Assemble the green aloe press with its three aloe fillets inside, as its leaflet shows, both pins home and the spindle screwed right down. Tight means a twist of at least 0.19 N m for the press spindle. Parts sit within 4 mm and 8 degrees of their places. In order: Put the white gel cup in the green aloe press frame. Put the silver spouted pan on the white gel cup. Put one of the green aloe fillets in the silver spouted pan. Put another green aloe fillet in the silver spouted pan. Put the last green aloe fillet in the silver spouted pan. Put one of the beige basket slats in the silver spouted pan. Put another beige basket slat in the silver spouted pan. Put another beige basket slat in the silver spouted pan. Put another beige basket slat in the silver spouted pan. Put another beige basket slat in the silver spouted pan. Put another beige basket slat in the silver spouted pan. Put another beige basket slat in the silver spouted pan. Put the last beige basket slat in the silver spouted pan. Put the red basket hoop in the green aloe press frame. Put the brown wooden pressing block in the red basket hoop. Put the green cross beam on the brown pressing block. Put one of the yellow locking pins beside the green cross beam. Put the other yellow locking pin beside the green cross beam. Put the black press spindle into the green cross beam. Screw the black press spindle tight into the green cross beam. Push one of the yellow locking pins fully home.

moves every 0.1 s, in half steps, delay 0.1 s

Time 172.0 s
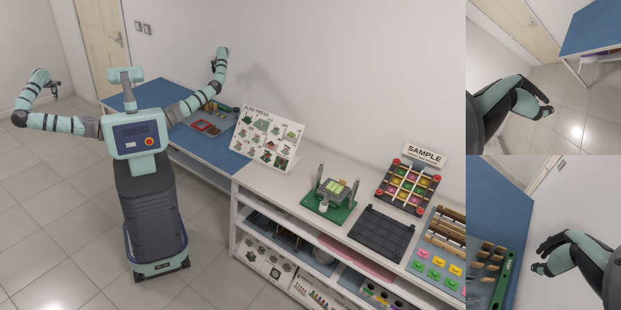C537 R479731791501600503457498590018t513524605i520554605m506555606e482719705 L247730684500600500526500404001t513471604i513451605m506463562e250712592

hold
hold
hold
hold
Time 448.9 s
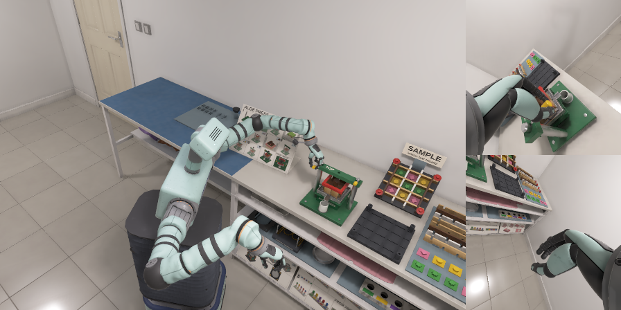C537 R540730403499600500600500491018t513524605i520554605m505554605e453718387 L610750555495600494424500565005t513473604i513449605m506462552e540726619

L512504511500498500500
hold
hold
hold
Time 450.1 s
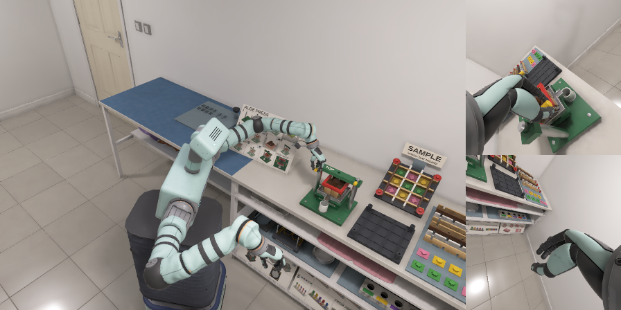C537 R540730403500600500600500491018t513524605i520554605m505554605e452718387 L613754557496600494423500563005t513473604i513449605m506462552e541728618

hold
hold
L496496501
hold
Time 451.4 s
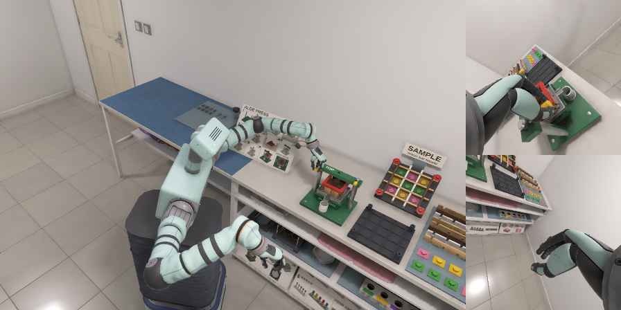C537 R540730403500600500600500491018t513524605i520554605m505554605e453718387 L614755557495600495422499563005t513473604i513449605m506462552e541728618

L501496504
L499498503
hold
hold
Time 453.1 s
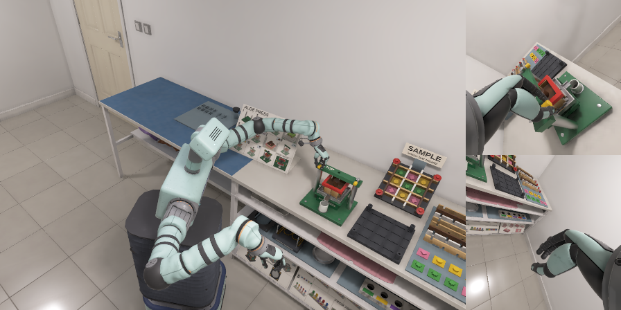C537 R540730403500600500600500491018t513524605i520554605m505554605e452718387 L619755564497600497423500564005t514473604i513449605m506462552e542729617

Lt500501500i500499500
Lt500502500i499498500
Lt500502500i500498500
Lt500503500i500497500
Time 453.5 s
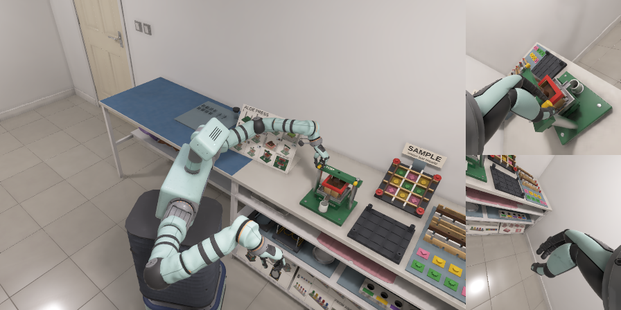C537 R540730403500600500600500491018t513524605i520554605m505554605e452718387 L619755564497600497423500564007t514475604i513448605m506462552e542729617

Lt500504500i500494500m500501504
Lm500501505
Lt500503500m500500505
Lt499502500m500500505
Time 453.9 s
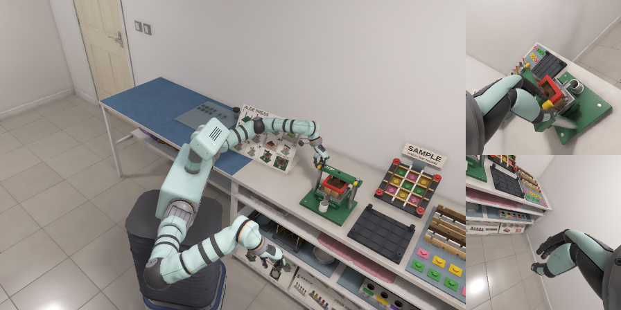C537 R540730403500600500600500491018t513524605i520554605m505554605e453718387 L619755564497600497423500564013t513479604i513442605m506463555e542729617

Lm500500505
hold
L495488497
L487470494m499500501
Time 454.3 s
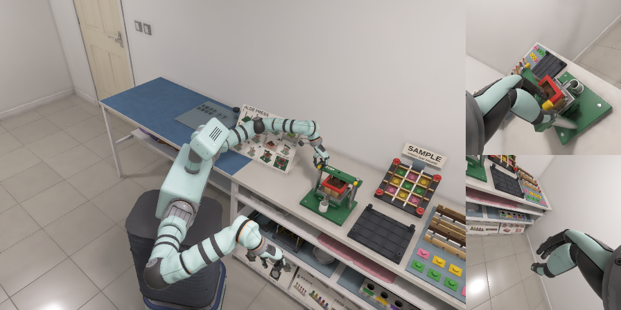C537 R540730403500600500600500491018t513524605i520554605m505554605e452718387 L619755564497600497423500564016t513480604i513441605m506463561e542729617

L488452508500494500500
L496440539502482499500
L504430564502474499500
L508428575500472500500
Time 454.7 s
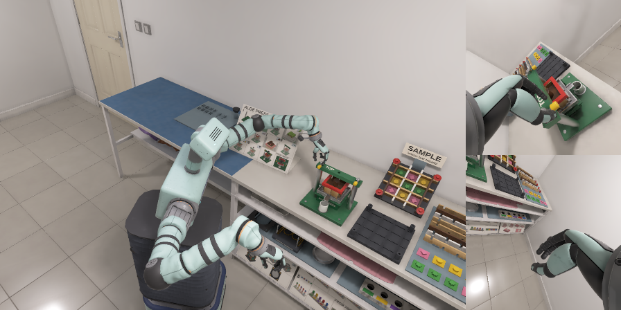C537 R540730403500600500600500491018t513524605i520554605m505554605e452718387 L618746567497600497419500559016t513480604i513441605m505463562e541725618

L505438568500476500500
L504452549502482499500
L502470531501488497500
L500486513
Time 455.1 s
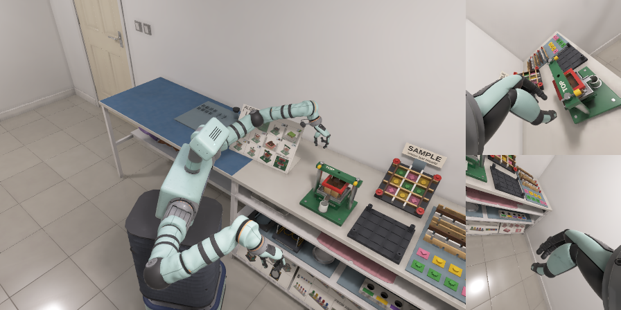C537 R540730403500600500600500491018t513524605i520554605m505554605e453718387 L620733581498600497410500543016t513480604i513441605m505463562e539719618

hold
hold
hold
hold
B499502503
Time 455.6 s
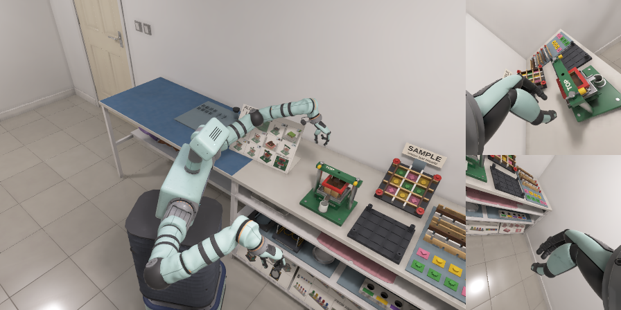C537 R540730403499600500600500491018t513524605i520554605m505554605e453718387 L621731582499600497409500541016t513480604i513441605m505463562e538718619

B496509513
B493519528
B489529541
L497502518498500501500 B484537552
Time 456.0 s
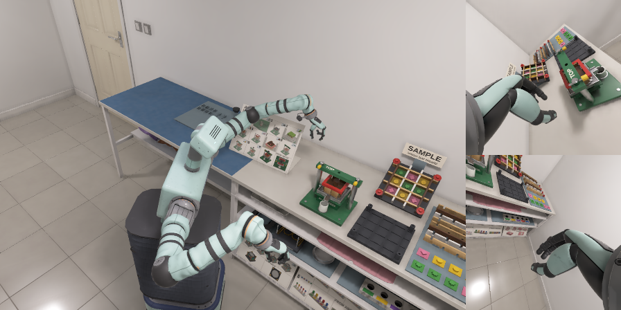C537 R546731413500600501600500497018t513524605i520554605m505554605e457718392 L615731597499600498407500536016t513480604i513441605m505463562e533718627

B481544562
B479548569
B478549571
B478549571
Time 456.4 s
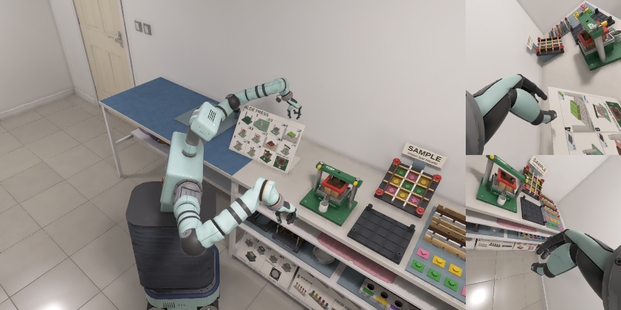C537 R558730457500600499599501516018t513524605i520554605m505554605e475718416 L591732651499600497401500517016t513480604i513441605m505463562e507718661

B480547568
B482542561
B485536551
B489527539
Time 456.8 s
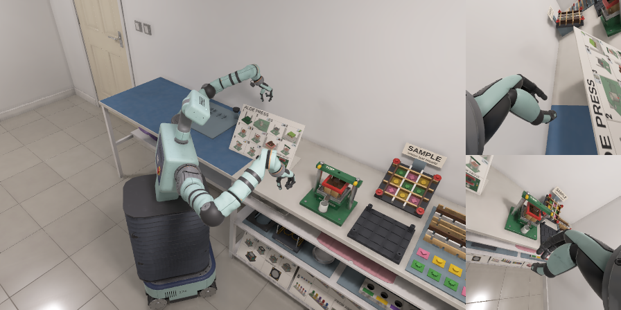C537 R563730502500600499594501535018t513524605i520554605m505554605e490718446 L557732699500600496400500498016t513480604i513441605m505463562e471718692

B493518526
B496508512
hold
hold
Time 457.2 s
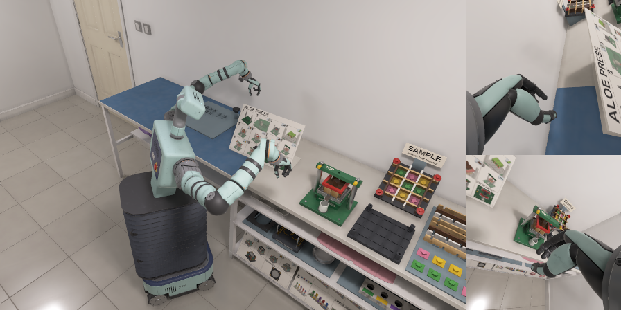C537 R562730516500600499591501541018t513524605i520554605m505554605e494718459 L543732712500600496400500491016t513480604i513441605m505463562e455718702

hold
hold
hold
hold
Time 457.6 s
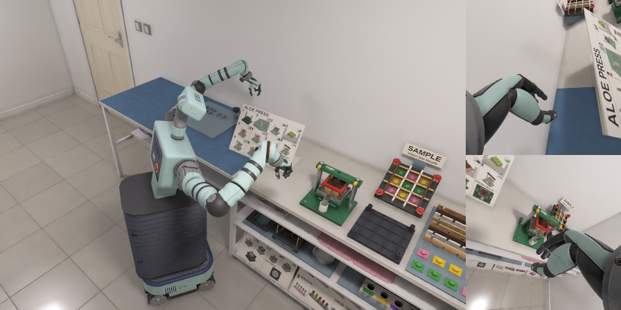C537 R563730516500600500591500541018t513524605i520554605m505554605e494718459 L544732711500600497400500491016t513480604i513441605m505463562e455718702

hold
hold
Li500499500m500500501
Lt500506501i501492501m500499506
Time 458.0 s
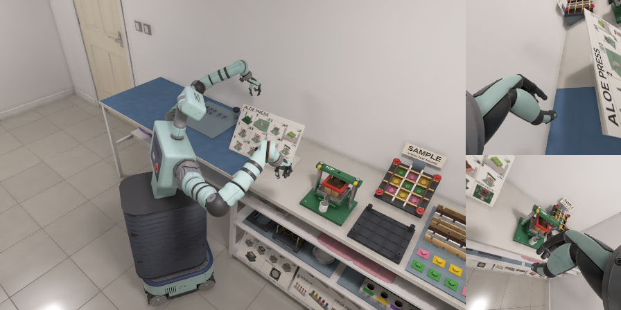C537 R563730515500600500591500541018t513524605i520554605m505554605e494718459 L544732711500600497400500491016t513480604i513441605m505463562e455718702

Lt500517501i503482501m499493525
Lt500525500i506475499m499470539
Lt500524498i505479498m500451535
Li504487498m501461519
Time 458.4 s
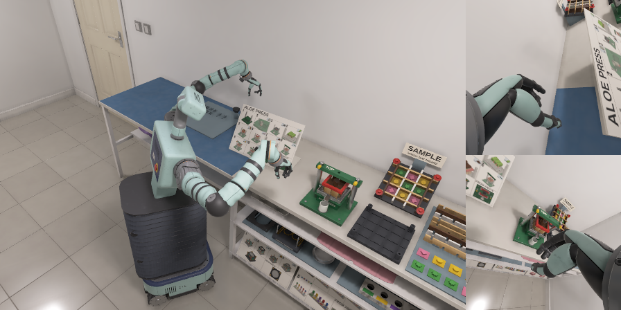C537 R562730515500600500591500541018t513524605i520554605m505554605e494718459 L544732711500600497400500491052t512499605i517420606m503449595e455718702

Lm502475503
Lm501488499
hold
Lt500497501i501501500m500502500
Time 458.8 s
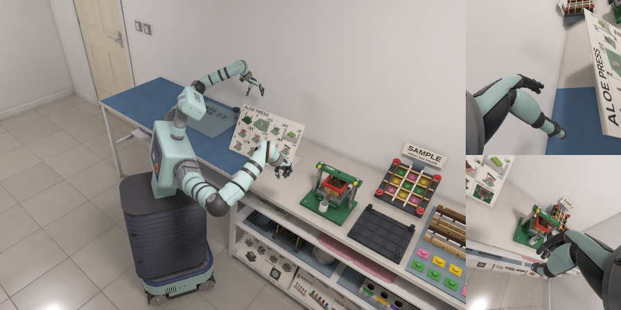C537 R562730515500600500591500541018t513524605i520554605m505554605e494718459 L544732711500600497400500491081t512510603i520411604m505413605e455718702

L492506511500496500500t500491501i500505501m500506500
L483518525500488500500i500505501
L471536545500480500500i500503500m500505500
L461552564502472500500i500499499
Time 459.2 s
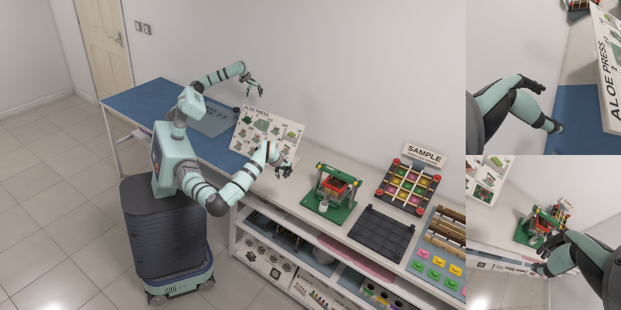C537 R563730515500600500591500541018t513524605i520554605m505554605e494718459 L542735715500600497401500485071t513502604i519419607m505417605e453719703

L455560573502466500500i501498498
L454562577502464500500
L455562575502466500500
L455564575502466500500i500501499
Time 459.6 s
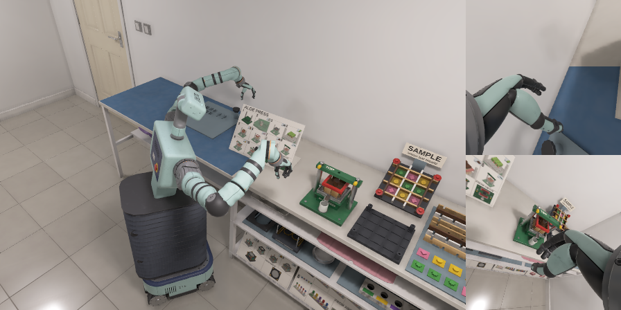C537 R562730516500600500591500541018t513524605i520554605m505554605e494718459 L533749732501600498408500460069t512501604i520419606m505420605e443723707

L456562575502464500500
L456562575502464500500
L455562575502466500500
L455562575502466500500
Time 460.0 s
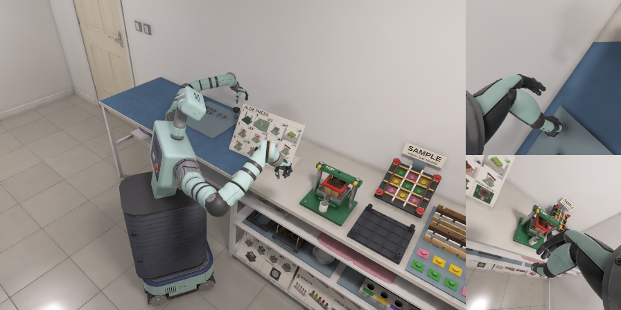C537 R562730515500600500591500541018t513524605i520554605m505554605e494718459 L524763749501600499422500437068t512501604i520420605m505420605e437727709

L463560562502470500500
L473558544502478500500
L485554526502486500500e506514499
L492552511
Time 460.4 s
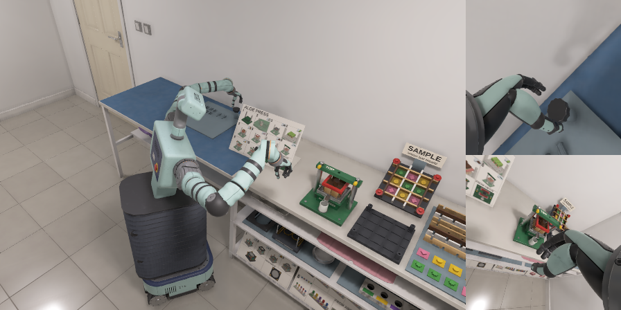C537 R562730516500600500591500541018t513524605i520554605m505554605e494718459 L518777761500600500436500423068t512501604i520420605m505420605e436731710

L496544501
L498532498
L498514498
L498502498
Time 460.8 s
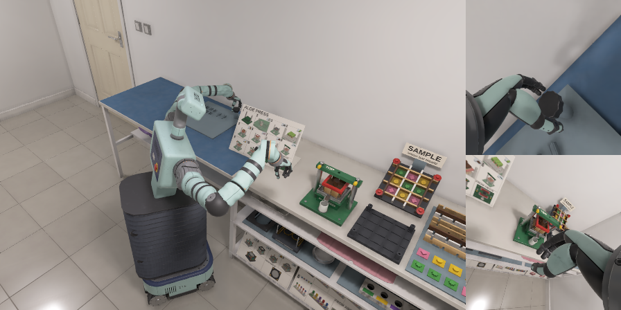C537 R562730516500600500591500541018t513524605i520554605m505554605e494718459 L517786762500600500437500422068t512501604i520420605m505420605e436734710

hold
hold
Lt500495500i500505500m500504500
Lt500489500i500511500m500510500
Lt500487500i500513500m500512500
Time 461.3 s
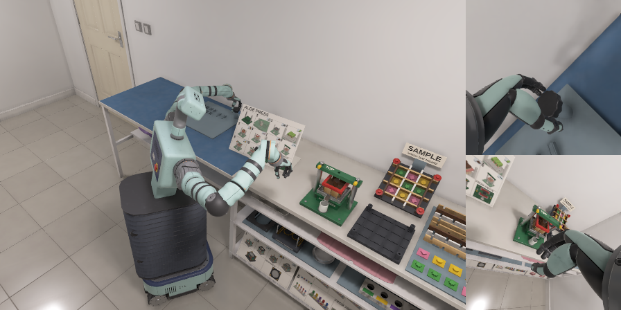C537 R562730516500600500591500541018t513524605i520554605m505554605e494718459 L517787762500600500437500422064t512499604i520423605m505422605e436734710

Lt500488500i500511500m500512500
Lt500495500i500502500m500502500
Lt501487499i499506500m500503499
Lt502476496i499511499m500508498
Lt502472494i499514498m500511497
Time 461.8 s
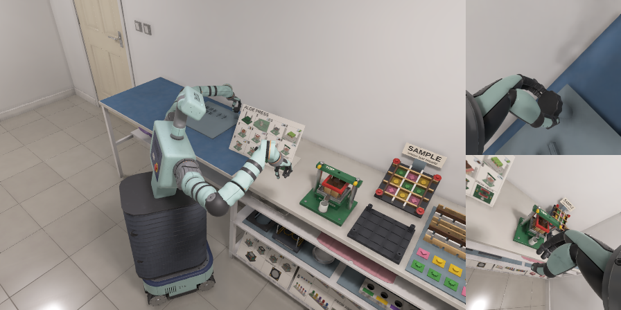C537 R562730516500600500591500541018t513524605i520554605m505554605e494718459 L517787762500600500437500422045t512489604i520431605m505431605e436734710

Lt503471493i499517497m500514497
Li498518497m500515497
L498494500m500514497
L498488498i498517497
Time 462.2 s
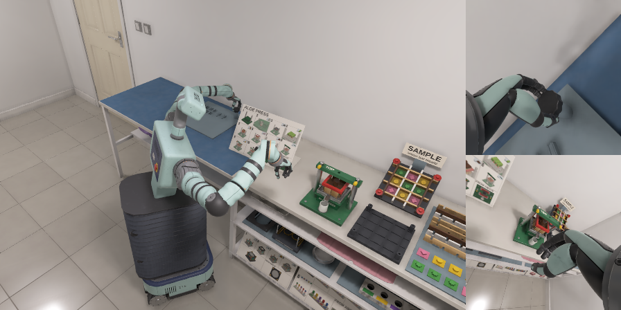C537 R562730516500600500591500541018t513524605i520554605m505554605e494718459 L517787762500600500437500422043t512488605i521432605m505432605e436734710

L498474498
L498458498
L498448498
L498442500
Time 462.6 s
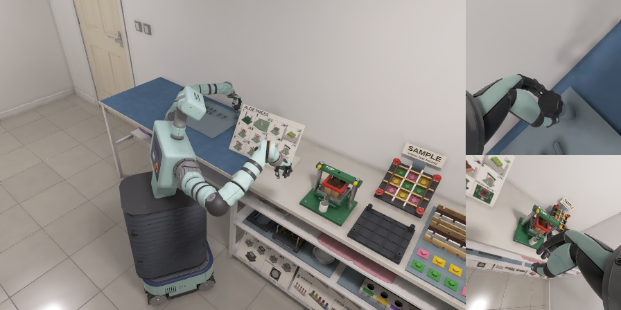C537 R562730516500600499591500541018t513524605i520554605m505554605e494718459 L517781762500600500437500423043t512488605i521432605m505433605e436733710

L496446499
L498460498
L498476500
L498488500
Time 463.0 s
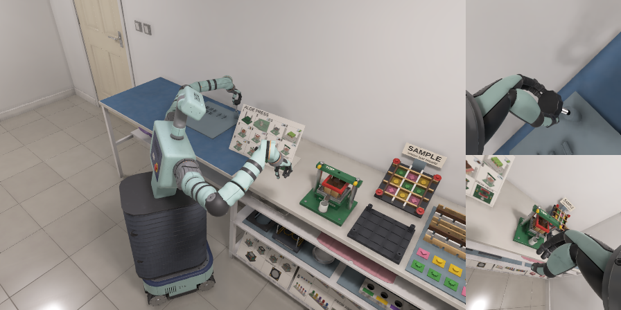C537 R562730516500600500591500541018t513524605i520554605m505554605e494718459 L517771762500600500437500422043t512488605i521432605m505433605e436730710

L498494498
hold
hold
L508484491500498500500t503473493i498515497m500512497
L522470482500494500500
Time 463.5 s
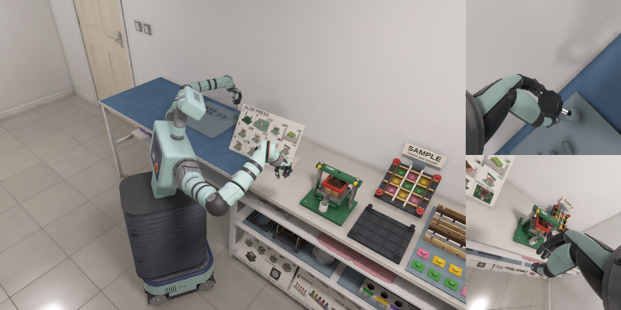C537 R562730516500600499591500541018t513524605i520554605m505554605e494718459 L517771762500600500437500422043t512488605i521432605m505433605e436729710

L540450471500488500500
L555436462500484500500
L562430457500482500500
L559430459500484500500
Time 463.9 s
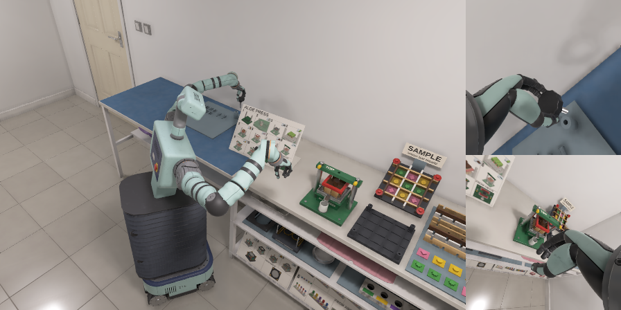C537 R562730516500600499591500541018t513524605i520554605m505554605e494718459 L526761757500600500443500418043t513488604i521432605m505433605e444727708

L545444468502488500500
L529462477502490500500t502474494i498515498
L513480488
Lm500511498
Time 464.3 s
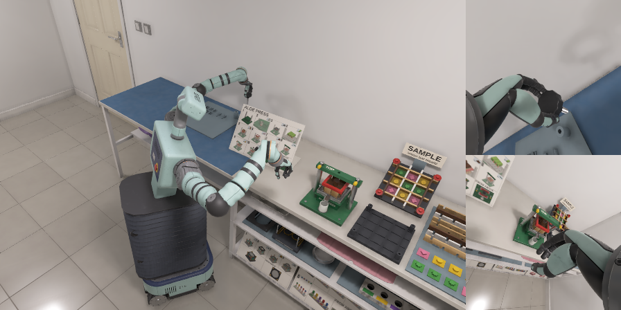C537 R563730515500600500591501541018t513524605i520554605m505554605e494718459 L536750749500600500452500412043t513488605i521432605m505433605e456723703

hold
hold
hold
hold
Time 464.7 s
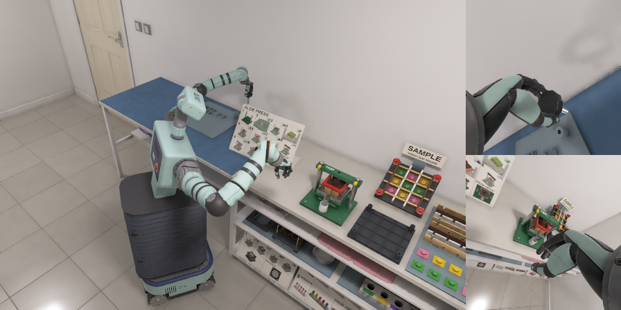C537 R562730515500600500591500541018t513524605i520554605m505554605e494718459 L537750749500600500452500412044t513488605i520432605m505432605e457723702

hold
hold
L496498499
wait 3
B502497497
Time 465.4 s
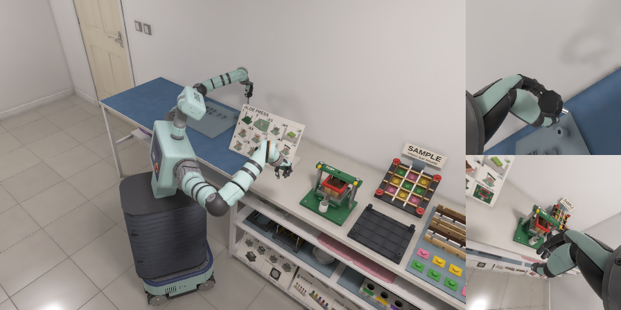C537 R562730516500600500591500541018t513524605i520554605m505554605e494718459 L536750749500600500452500412044t513488605i520432605m505432605e457723703

B506488489
B512475478
B518463468
B522454460
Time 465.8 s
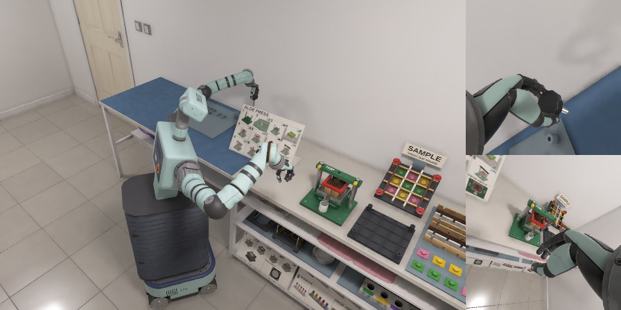C537 R564729505500600499593500536018t513524605i520554605m505554605e494718452 L550750739500600499448500414044t513488605i520432605m505432605e466723697

B523449456
B523448455
B522452458
B519459464
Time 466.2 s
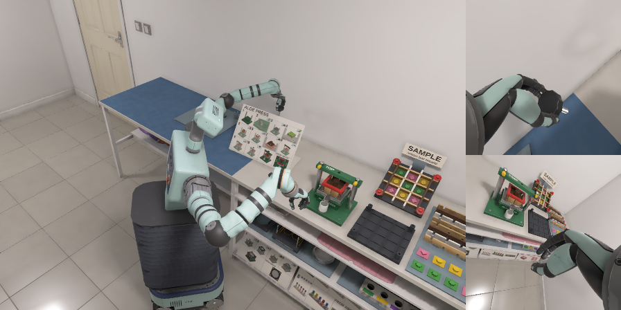C537 R572730466499600500597501524018t513524605i520554605m505554605e494718426 L589750701500600500437500422044t513488605i520432605m505432605e498723673

B515470473
B509483485
B505492493
B509491490
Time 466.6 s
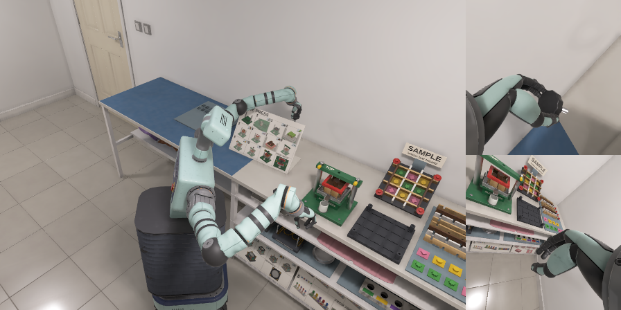C537 R574731446499600500599501517018t513524605i520554605m505554605e493718410 L606749679500600501432500426044t513488605i520432605m505432605e516723656

B519483480
B529473469
B536465461
B540461457
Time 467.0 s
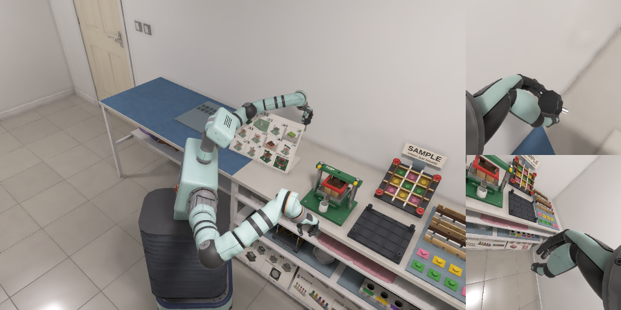C537 R576729432500600499600500510018t513524605i520554605m505554605e493717401 L625750662500600500427500432044t513488605i520432605m505432605e532723644

B541460456
B539463458
B533469464
B525476472
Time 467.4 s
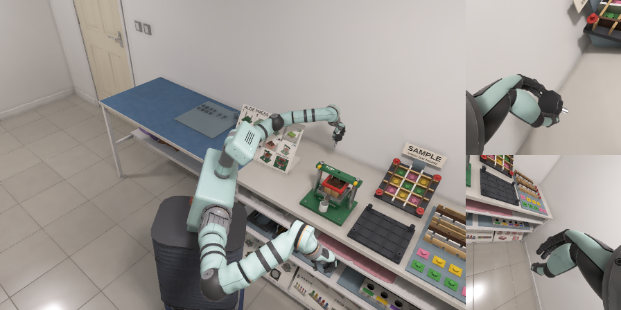C537 R581730399499600500600501497018t513524605i520554605m505554605e494718380 L659750620500600501419500442043t513488605i520432605m505432605e564723617

B515485483
Lt501475494
hold
hold
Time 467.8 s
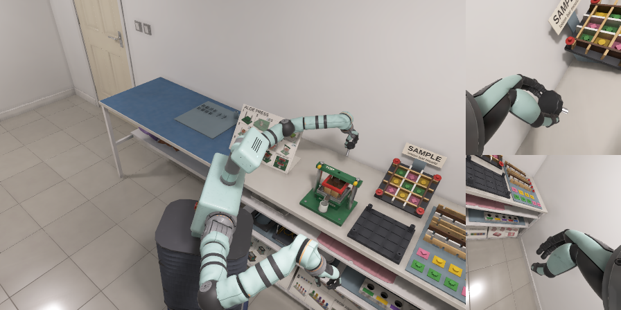C537 R580730388499600500600501493018t513524605i520554605m505554605e493718372 L668749607500600501416500445043t513488604i520432605m505432605e576723605

hold
hold
hold
hold
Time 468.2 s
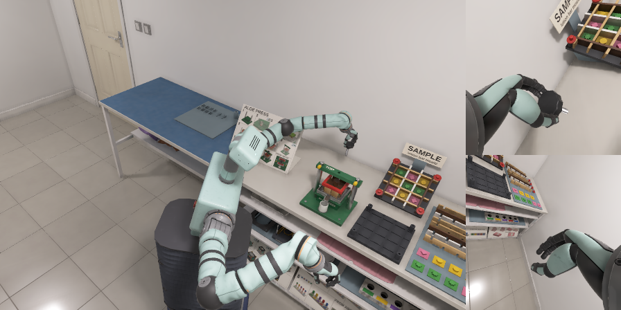C537 R580730389499600500600501493018t513524605i520554605m505554605e493718372 L668750608500600500416500445043t512488604i520432605m505432605e576723604

hold
hold
hold
L491490484500496500500
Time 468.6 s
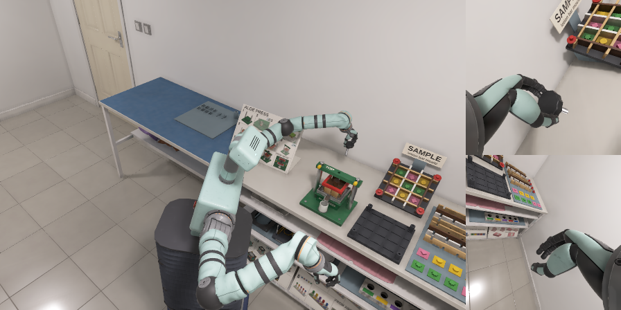C537 R580730390500600500600500493018t513524605i520554605m505554605e493718372 L668750608500600500416500445043t512488604i520432605m505432605e576723604

L483482465500490500500
L470472444500484500500t503476494
L461466426500478500500
L458462417498476501500
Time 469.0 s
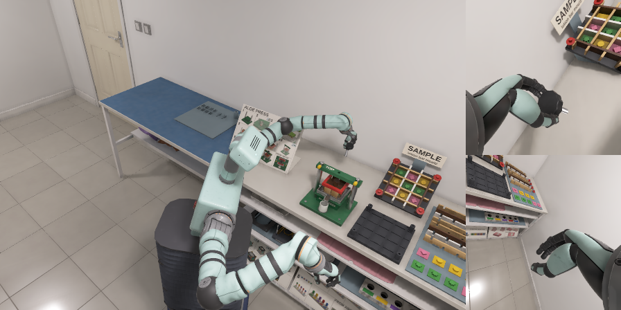C537 R580730390499600500600501493018t513524605i520554605m505554605e493718372 L663746599500600500422500438044t512488604i520432605m505432605e575721605

L459460412498474501500
L459462412498472501500
L457464413499472502500
L458468417499470502500
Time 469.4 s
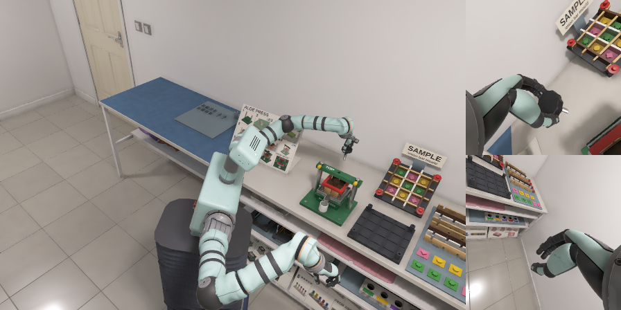C537 R580730389499600500600501493018t513524605i520554605m505554605e493718372 L654739580501600499436500423043t513488604i520432605m505433605e576716601

L461472420500468500500
L460482418500474500500t502476495i498514498m501510497e505446446
L460490418499482502500e500440444
L466500437499486502500e498452453
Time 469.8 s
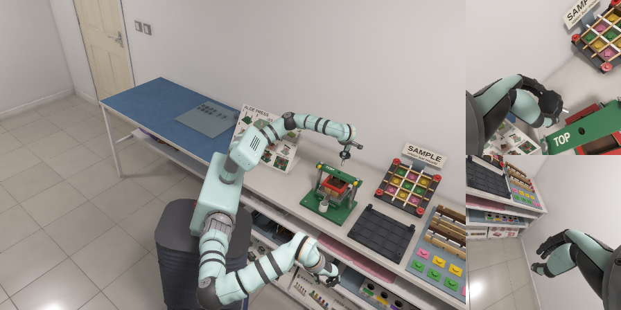C537 R580730389499600500600501493018t513524605i520554605m505554605e493718372 L645735562501600500453500412043t513488604i520432605m505433605e577706591

L478506461498490501500m500510498e498470467
L488506483e500488481
L495500497t503475495i498515498
hold
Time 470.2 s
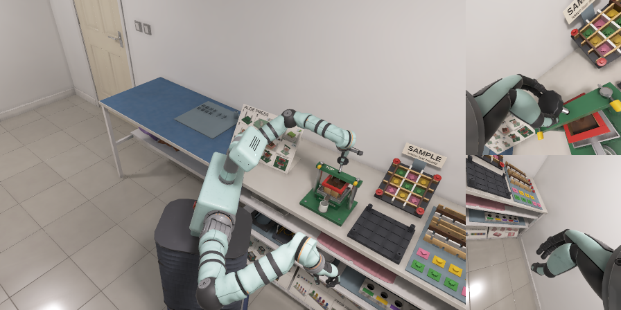C537 R580730389499600500600501493018t513524605i520554605m505554605e493718372 L641736554501600499458499409044t513488604i520432605m506433605e576698585

L497496503500500500500
hold
L496500501
L499502502501498502500t502474494m500511498
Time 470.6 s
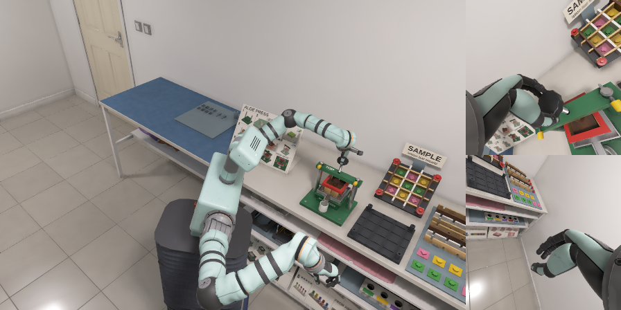C537 R580730389500600500600500493018t513524605i520554605m505554605e493718372 L641736555500600499458499409043t513488605i520432605m505433605e576698585

L499504502e501496491
L497506503e500494494
L497506503e501500498
L497506503
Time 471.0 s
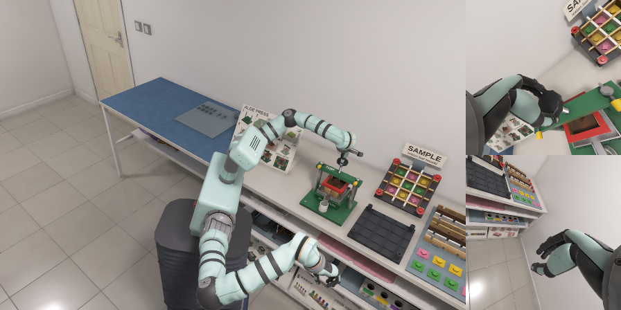C537 R580730389499600500600500493018t513524605i520554605m505554605e493717372 L641738555499600500459499409043t513488604i520432605m505433605e576697584

L498506501
L498506501
hold
hold
